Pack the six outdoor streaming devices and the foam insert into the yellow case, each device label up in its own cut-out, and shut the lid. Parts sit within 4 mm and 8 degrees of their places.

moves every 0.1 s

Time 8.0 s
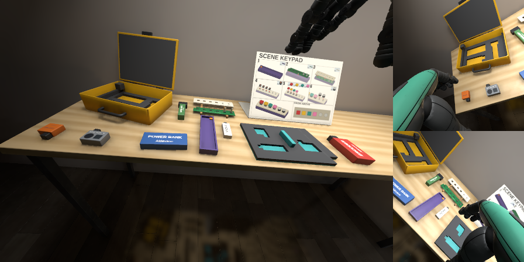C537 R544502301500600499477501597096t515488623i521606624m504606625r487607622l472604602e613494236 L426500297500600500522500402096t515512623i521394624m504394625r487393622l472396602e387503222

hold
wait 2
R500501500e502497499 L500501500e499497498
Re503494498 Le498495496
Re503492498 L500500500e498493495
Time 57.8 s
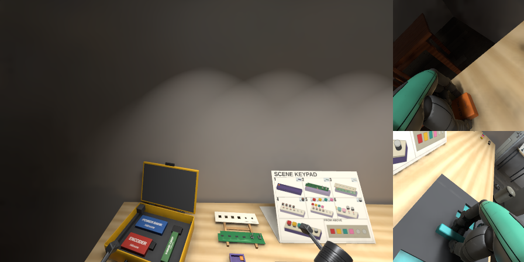C517 R612652310500600500600500498010t515532624i523557626m506557625r490540564l479539558e611590229 L416655299500600500600500491027t515485625i515429626m506457574r490460566l478460560e384568249

R500495500t501513496i499493497r500500497e503496501 L500496500t501488498i501511497m500500497r500500497l501500497
R500490500m500494498r500500497l501500498 L500490500t501486498i501513497
R498480500500499500500r500500497l500500498 L500481500500502500500m500500497r500500497l501500497
R494473501500498500500i499493498r500500497l500500498 L500474500500504500500t501486498i502514497m500500497r500500497
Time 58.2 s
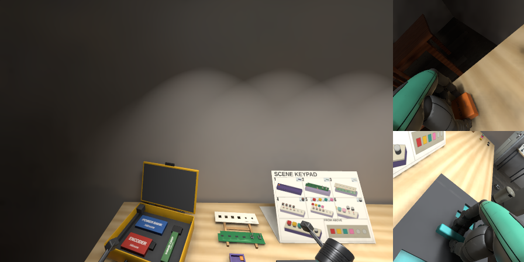C518 R612647310500600500600500499009t515533624i524557625m506557625r490540560l479540555e612589229 L416650299500600500600500490026t515484624i515430625m506457571r490460563l479460556e382566248

R483472503500495499500 L499473499500510500500m500500497r500500497l500500498
R470475506500491500500r500501497l500501498e505495512 L499477499499516500500m500500497r500500497l500500498e490483488
R458481509499487500500e506496520 L499484500499523500500e489484484
R451487511499485500500e504498526 L500490501500528500500m500500497r500499497l500499498e489487479
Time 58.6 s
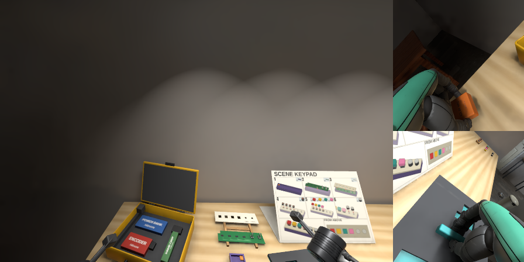C517 R600637312500600500599500511009t515533624i524556625m506557625r490541557l478541553e614587233 L416641299500600500595500468026t515484624i515430625m506457567r490460559l479460554e378559243

R448490512500484500500r500501499l500501498e502499530 L499492500500530500500
R447489512500483501500e500500533 L499492499500530500500m500500497l500499498
R447489512500483501500 L499492499499530500500
R447490512500483501500r499502499 L500492499499530500500m500499498r499499499l500499499
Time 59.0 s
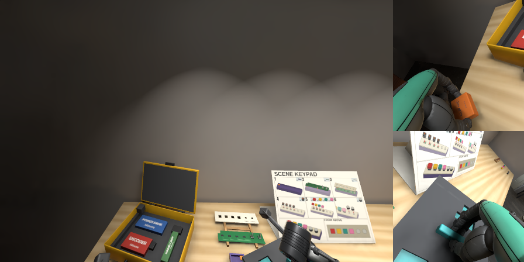C518 R578633317501600500594499535009t515533624i524556625m506557625r490542556l478542551e613587248 L416637298500600499572500430026t515484624i515430625m506456564r490460557l478459552e374555231

R447490513500483501500 L499492500500530500500
R445490512500483501500e486502543 L499492500500530500500
R445489512500483501500e490487552 L499492499500531500500r500498499
R448490512500483501500e488483551 L499492499499531499500
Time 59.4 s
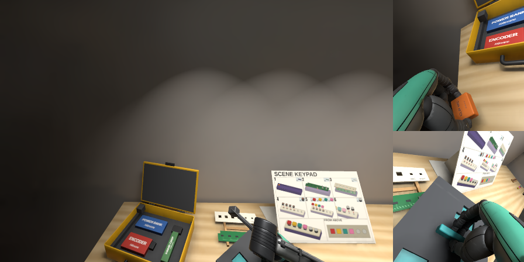C517 R555629323501600500582499557008t515533624i524556625m506557625r490543556l478542551e608589266 L416634299499600500534500406026t515484624i515430625m506456563r490458556l478458551e371553217

R450492509500481501500e482496538 L499493499499530499500
R450494506500478501500e478508525 L500493499499530499500
R450497501500474501500e479511516 L500493499499530500500
R452499498500471501500e483508512 L500492499499530500500
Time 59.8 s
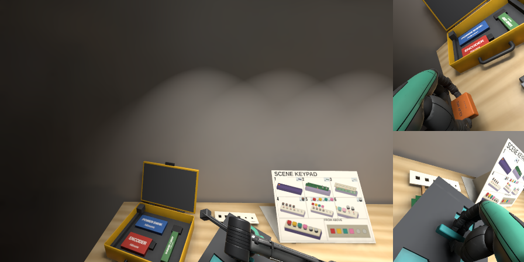C518 R534627325501600500560499580008t515533624i524556625m506557625r490543556l478542551e599590278 L416630298499600499490499400026t515484624i515430625m506456563r490457556l478458551e372551207

R453500496500470501500e486505510 L500492499499530499500
R453501496500470501500e486505510 L500492499500528499500
R453500497500469501500e486504510 L500493500500521499500
R454501496500469501500e486504510 L500496500500514499500
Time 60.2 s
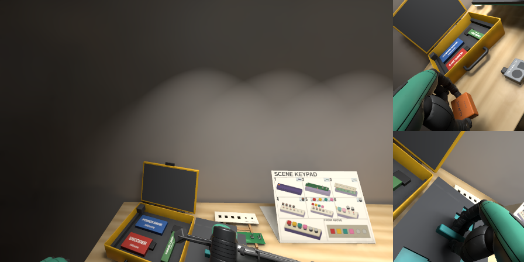C517 R514627324501600500520500598008t515533624i524556625m506557625r490543556l478542551e592592283 L416627298500600500454500411026t515484624i515430625m506456563r490457556l478458551e372551205

R454501496500469501500e485503510 L501498500500507500500
R453501496500470501500e484502511
R453501496500470501500e483501512
R454501496500469501500
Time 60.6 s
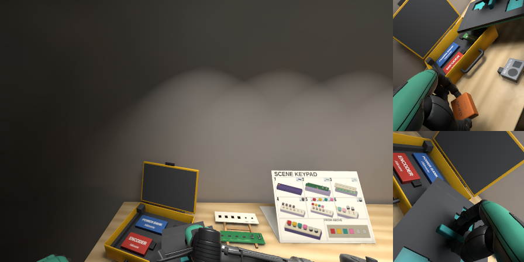C517 R495628322501600500476500597008t515533624i524556625m506557625r490543556l478542551e585593288 L416627298500600500449500414026t515484624i515430625m506456563r490457556l478458551e372551206

R454501496500469501500
R454500497500470501500
R455500500500470501500
R457500505500471501500
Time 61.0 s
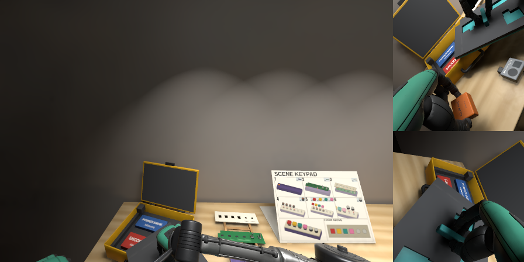C518 R476629321501600500436501577008t515533624i524556625m506556625r490543556l478542551e575593294 L416627298500600500449500414026t515484624i515430625m506456563r490457556l478458551e372551206

R463499517500474502500
R469499530500478502500
R475499542500480501500
R478498548500482501500
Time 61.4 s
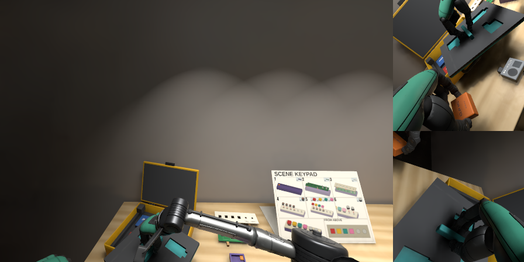C518 R462629332501600500414501551007t515533624i524556625m506556625r490543556l478542551e565589300 L416627298500600500449500414026t515484624i515430625m506456563r490457556l478458551e372551206

R480498550500483501500
R481498546500485501500
R485497535501489501500
R491498523501493501500
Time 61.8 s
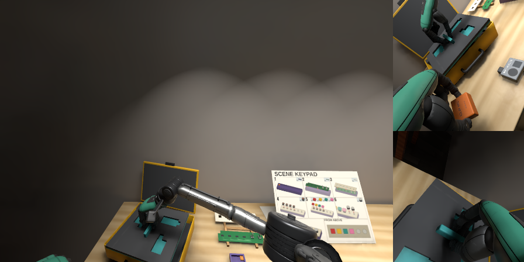C518 R454629350501600500405501530007t515534624i524556625m506556625r490543556l478542551e551583305 L416627298500600500449500414026t515484624i515430625m506456563r490457556l478458551e372551205

R496498511500496501500
R499498504t502511497m500494497
hold
R500499500501501501500
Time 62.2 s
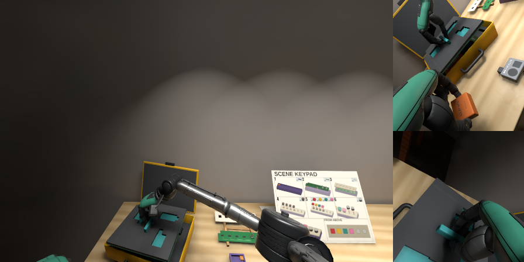C518 R453628353500600500404500527007t515534624i524556625m507556625r490543556l478542551e548582305 L416627298500600500449500414026t515484624i515430625m506456563r490457556l478458551e372551206

hold
hold
R502501500502500501500
R503502501503500502500
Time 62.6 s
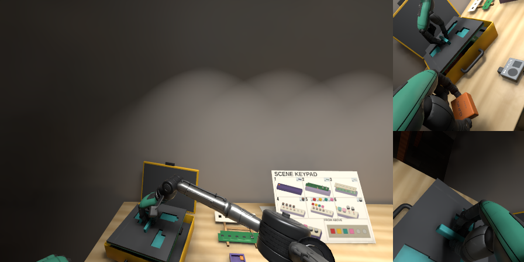C518 R453629353499600502404498527007t515534624i524556625m507556625r490543556l478542551e550583305 L416627298500600500449500414026t515484624i515430625m506456563r490457556l478458551e372551205

R503502501504501502500e508501500
R502502500504501502500
hold
hold
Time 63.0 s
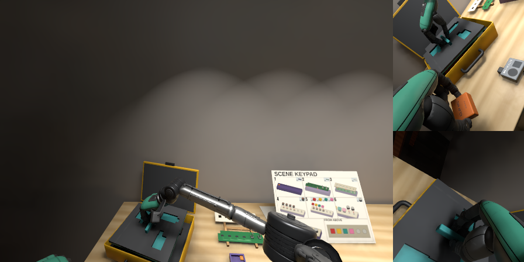C518 R454630354496600506404495528007t515534624i524556625m507556625r490543556l478542551e552584305 L416627298500600500449500414026t515484624i515430625m506456563r490457556l478458551e372551205

Lt500486498m500499500
hold
hold
R501499502501500500500
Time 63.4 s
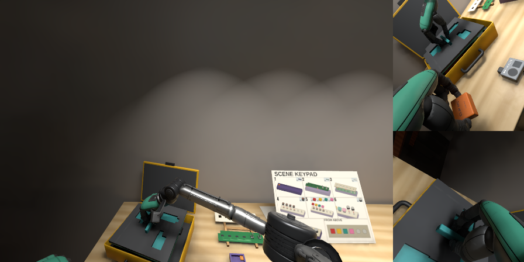C518 R454630354496600506404495528007t515534624i524556625m507556625r490543556l478542551e552584305 L416627298500600500449500414027t515484624i515430625m506455563r490457556l478458551e372551205

R501500503
R501503503
R501504502501500500500
R502505501
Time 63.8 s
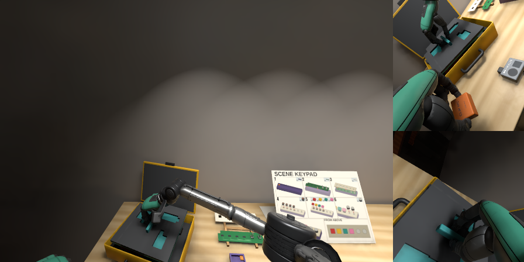C518 R454631355497600508404495528007t515534624i524556625m507556625r490543556l478542551e552584305 L416627298500600500449500414027t514484624i515430625m506455563r490457556l478458551e372551205

R504504499
R505503498500500499500
R505501498
R503502499499500498500
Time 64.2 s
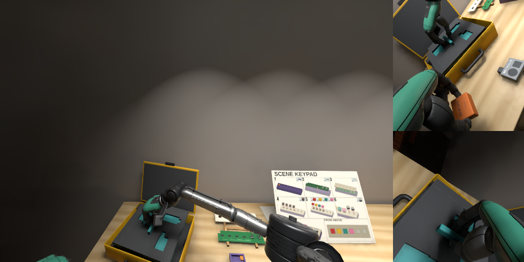C518 R456633355497600508404495528007t515534624i524556625m507556625r490543556l478542551e554585304 L416627298500600500449500414027t514484624i515430625m506455563r490457556l478458551e372551206

R501503499499500497500
R498502497
R498501496499500499500
R498502496498500500500
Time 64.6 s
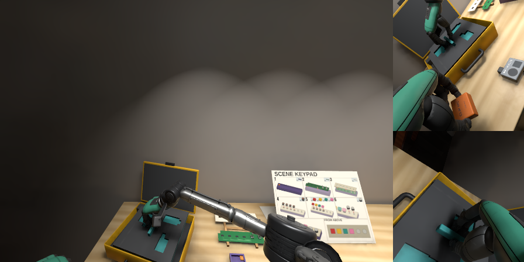C518 R456634354500600507404498528007t515534624i524556625m507556625r490543556l478542551e552585304 L416627298500600500449500414027t514484624i515430625m506455563r490457556l478458551e372551205

R499504498497500501500
R500507500497500501500
R500509502497500501500
R499511501497500501500
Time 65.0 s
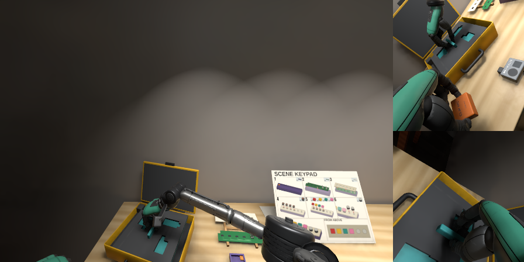C518 R455637354499600502404498528007t515534624i524556625m507556625r490543556l478542551e551585304 L416627298500600500449500414027t514484624i515430625m506455563r490457556l478458551e372551205

R499512501
R500509501
R500505501
R500502500
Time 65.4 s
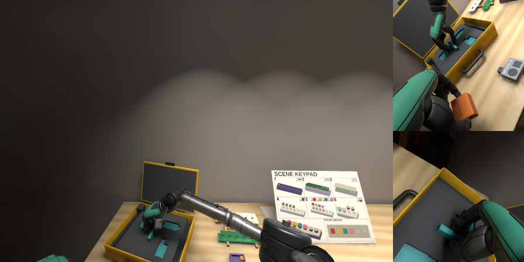C518 R455642354498600501404498528007t515534624i524556625m507556624r490543556l478542551e549587303 L416627298500600500449500414027t514484624i515430625m506455563r490457556l478458551e372551205

hold
hold
hold
hold
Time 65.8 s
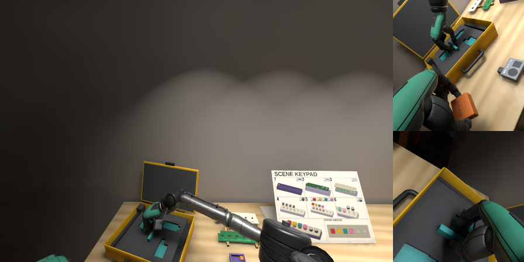C518 R455642354498600501404498528007t515534624i524556625m507556624r490543556l478542551e549587303 L416627298500600500449500414027t514484624i515430625m506455563r490457556l478458551e372551206

hold
R501499500
hold
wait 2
Rt501505499i499497499m499497499
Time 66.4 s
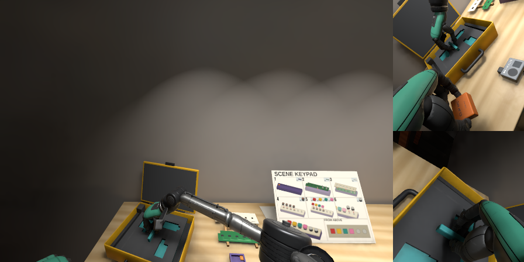C518 R455642354498600501404498528007t515534624i524556625m507556624r490543556l478542551e549587303 L416627298500600500449500414027t514484624i515430625m506455563r490457556l478458551e372551206

R500500500t500499500i500499500m500499500 Lt502486498i501513497
Ri500501500m500501500 L500500500500501500500
R500498500t500499500i500502500m500502500 L502499501
R500494499t500499500i500503500m500503500 L506499504500504500500
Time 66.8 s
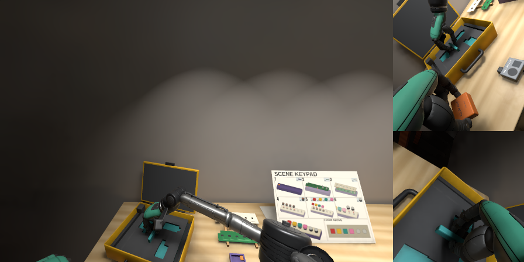C518 R455642354498600501404498528010t515531624i524557625m506557625r490543556l478542551e549587303 L416627298500600500448500414027t515484624i515430625m506455563r490457556l478458551e372551206

R501489499t500498500i500503500m500503500 L512498508500508500500
R505483499t500491500i500511500m500510500r500498504l500499503 L522497515500514500500
R511478498t500487500i500515500m500515500r500499503 L533496521500520500500
R525481496t500488500i500515500m500514500r500498507l501498506 L540496526500525500500e504494553
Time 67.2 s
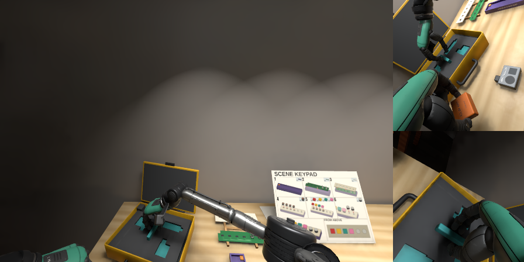C517 R457635354498600501404498528029t515523624i524568626m506567625r490542558l478541553e553585304 L425626304499600500433500426027t515484624i515430625m506455563r490457556l478458551e372549218

R538487492t500494500m500509500r500500504l501499503 L543495528500528500500e510493560
R549494490r500500504l500500503e549497493 L544494527499529500500t500486498
R555498488r500500502l500500502 L544494525500529499500
R557500487r500500502 L543495524500529499500
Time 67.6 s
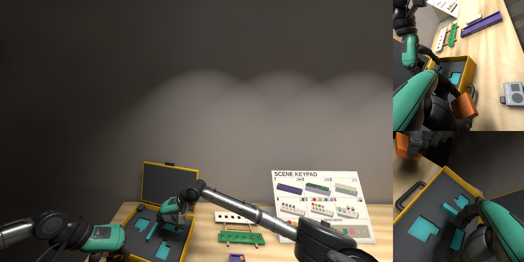C518 R476631350498600502404498528044t515517624i524576625m507576625r490541564l478540557e573584301 L443624316499600500408499460027t515484624i515430625m506455563r490457556l478458551e378548243

R557501486 L542498524500528499500
R557500488r500499501l501500501 L542502526500527499500
R557501488r500499501 L540508527500526500500
R555501489 L538513527501524500500e545515544
